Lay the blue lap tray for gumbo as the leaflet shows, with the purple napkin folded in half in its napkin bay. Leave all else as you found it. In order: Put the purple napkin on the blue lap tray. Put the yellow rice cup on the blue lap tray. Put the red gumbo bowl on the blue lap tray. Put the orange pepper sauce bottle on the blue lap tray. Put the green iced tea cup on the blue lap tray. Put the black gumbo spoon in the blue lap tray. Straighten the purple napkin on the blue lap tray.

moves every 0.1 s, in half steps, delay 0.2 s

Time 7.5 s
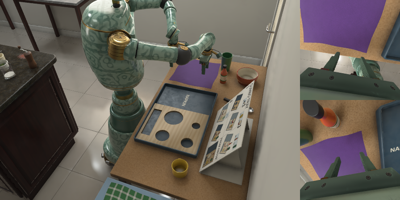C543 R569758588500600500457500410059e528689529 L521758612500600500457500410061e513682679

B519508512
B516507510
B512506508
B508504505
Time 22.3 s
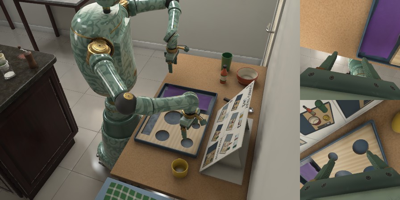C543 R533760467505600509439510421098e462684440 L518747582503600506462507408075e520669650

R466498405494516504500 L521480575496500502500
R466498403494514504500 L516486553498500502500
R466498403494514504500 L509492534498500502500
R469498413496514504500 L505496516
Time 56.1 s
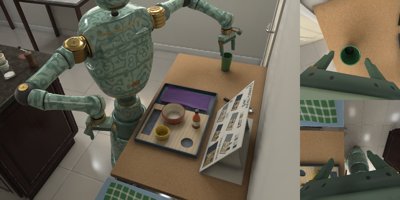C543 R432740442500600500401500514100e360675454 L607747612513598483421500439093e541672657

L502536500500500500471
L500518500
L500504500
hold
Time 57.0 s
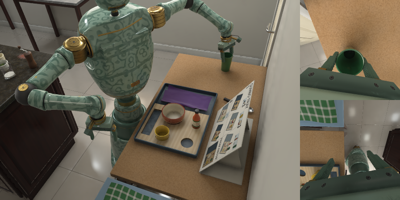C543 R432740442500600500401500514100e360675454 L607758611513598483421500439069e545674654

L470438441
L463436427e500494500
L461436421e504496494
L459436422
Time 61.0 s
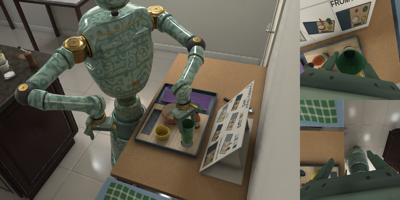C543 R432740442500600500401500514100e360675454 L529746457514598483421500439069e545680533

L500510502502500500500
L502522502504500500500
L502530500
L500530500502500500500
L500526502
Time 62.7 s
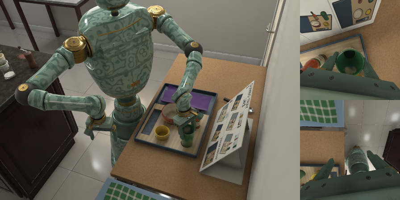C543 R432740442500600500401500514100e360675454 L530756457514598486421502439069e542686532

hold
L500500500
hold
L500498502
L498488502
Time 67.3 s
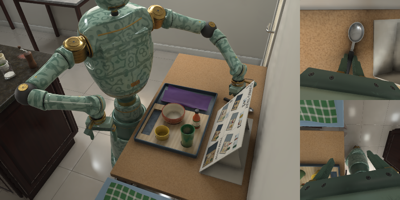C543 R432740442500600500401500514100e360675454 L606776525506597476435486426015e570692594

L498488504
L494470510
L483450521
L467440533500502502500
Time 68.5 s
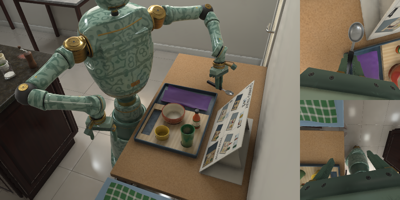C543 R432740442500600500401500514100e360675454 L578756541504597476423488438015e569678620

L421490475502536496500e509504474
L425492475502536496500
L425492475502536496500
L427492475502536498500
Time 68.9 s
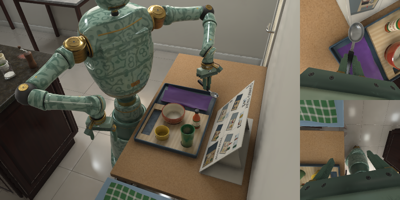C543 R432740442500600500401500514100e360675454 L561753537501597477409491460015e570678618

L427492475500534498500
L427492475500534496500
L425492475502534496500
L421494471502536496500
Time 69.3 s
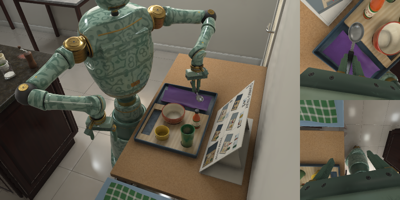C543 R432740442500600500401500514100e360675454 L545752532497598478401494486015e571681610

L415496465502534496500
L410498460500532498500
L410502452500528498500
L410506448500524498500
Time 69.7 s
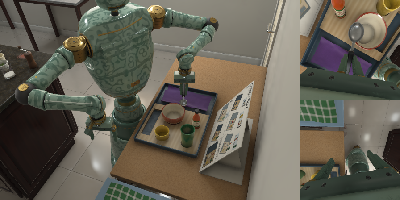C543 R432740442500600499401500514100e360675454 L527751524495598480401497513015e572686594

L412508443500520498500
L416510443498516498500
L424510449498514498500
L434508455498512500500
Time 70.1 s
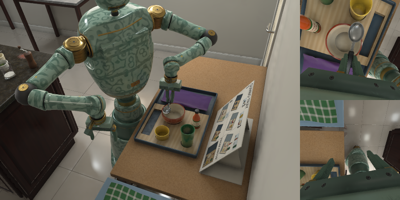C543 R432740442500600499401500514100e360675454 L507753512493598482405499530015e567692570

L455506468498508500500
L473504483
L488500492
hold
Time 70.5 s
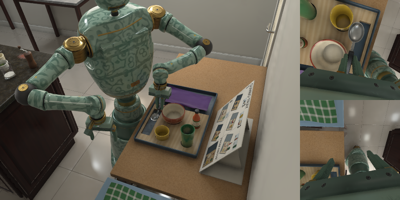C543 R432740442500600500401500514100e360675454 L496754504493598482407500537015e558695554

hold
hold
hold
L490506498
L476516493
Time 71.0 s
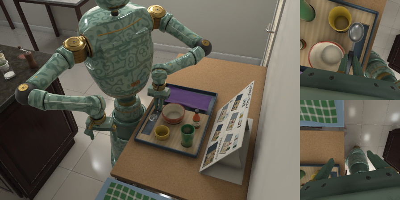C543 R432740442500600500401500514100e360675454 L494755503493598481407500537015e557696553

L463526487
L457534486
L468544491500502500500
L482550497
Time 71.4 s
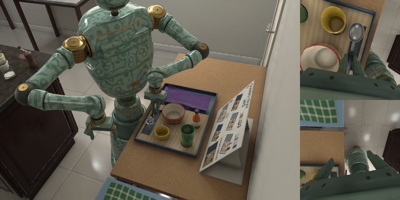C543 R432740442500600500401500514100e360675454 L488759500493598482407500537015e553698549

L492548500
L498536500
L500528500
L500522502
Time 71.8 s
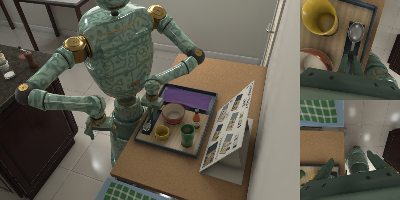C543 R432740442500600500401500514100e360675454 L485770499493598482407500538015e548705548

L502518502
L502514502
L500508500
hold
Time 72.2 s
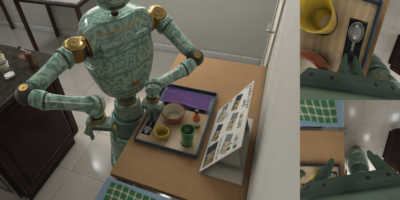C543 R432740442500600500401500514100e360675454 L485775499492598482407500538015e546708549

hold
L500500500
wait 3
L500500500500500500510
L500500500500500500508
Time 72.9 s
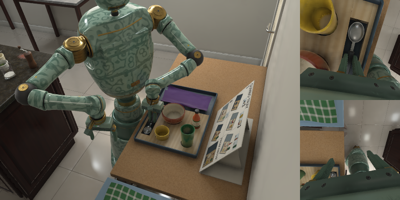C543 R432740442500600500401500514100e360675454 L485775499492598482408500538015e546709550

hold
hold
L500492502
L500480504
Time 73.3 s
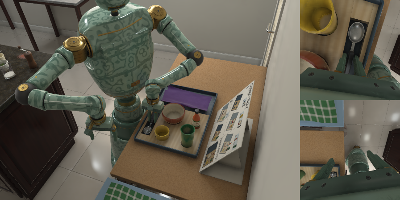C543 R432740442500600500401500514100e360675454 L485775499492598482408500538023e546709550

L502462504500498500500
L502442508
L509432514504492500500
L515440523510480500500
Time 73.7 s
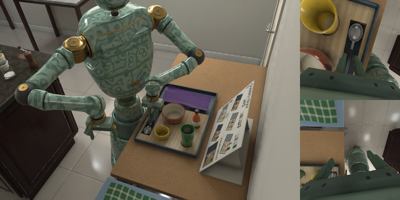C543 R432740442500600500401500514100e360675454 L485769500493598481407500537023e548707549

L521456531514470499500
L525466533516466499500
L525472535516466499500
L523476535516466499500
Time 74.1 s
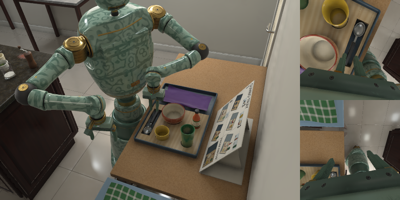C543 R432740442500600500401500514100e360675454 L489757505495599488402498521023e552698548

L523474535516466499527
L523474533516466499500
L523474533516466499540
L523474535516466499530
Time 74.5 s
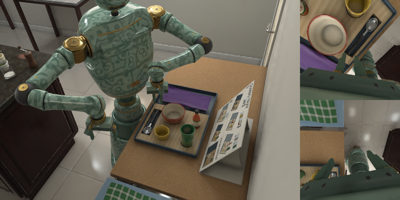C543 R432740442500600500401500514100e360675454 L494751513497600498400497495040e557690549

L521476533516468499540
L517480527512474500530
L511484520508482500500
hold
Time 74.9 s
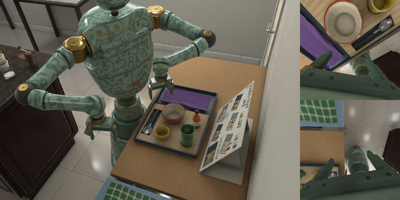C543 R432740442500600500401500514100e360675454 L498747519497600508404499472105e561682552

L502498502502498500500
hold
hold
L506512506502494500500
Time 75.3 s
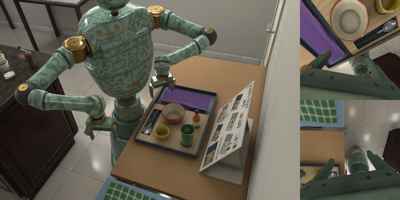C543 R432740442500600500401500514100e360675454 L500745522496599511407500464110e562680553

L515524513506484502490
L527532533510476506500e522526549
L540536550510472508483e529530575
L549534566510470508500
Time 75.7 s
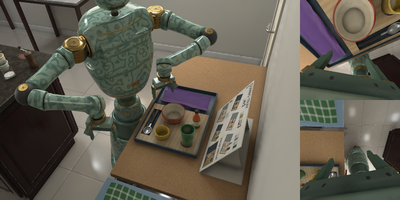C543 R432740442500600500401500514100e360675454 L502748524493599514410500457100e563681555

L553530578510468508486
L553526580510470508500
L549526580510470510491
L539526581510468510500
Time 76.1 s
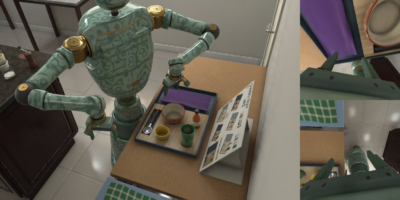C543 R432740442500600500401500514100e360675454 L513755539483597519423499437070e570686575

L527524583510468510495
L511522582510470510500
L497522580508470510500
L487522577508470510500
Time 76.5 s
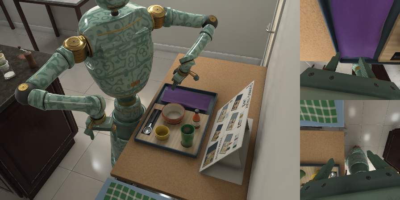C543 R432740442500600500401500514100e360675454 L520761557471593521440499420056e572685600

L481518569506472510500
L484512549504480508500
L489506530504490504500
L495502514502496502500
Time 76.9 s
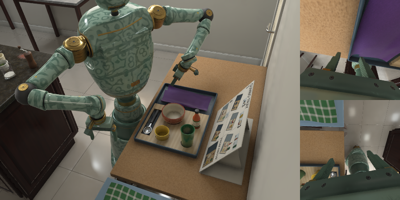C543 R432740442500600500401500514100e360675454 L517765573459590518459500409056e569683618

hold
hold
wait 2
L500510506
L498522512
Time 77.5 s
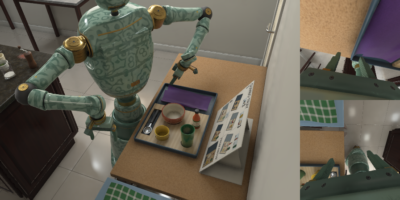C543 R432740442500600500401500514100e360675454 L516766575458589518462500408056e568682621

L498528510
L500530508
L500526504
L498518502
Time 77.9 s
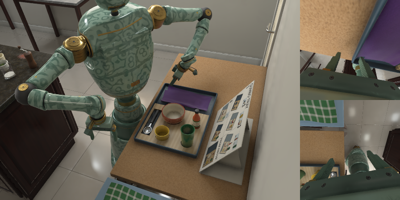C543 R432740442500600500401500514100e360675454 L516769577457589518462500407056e567683621

L498510502
hold
hold
hold
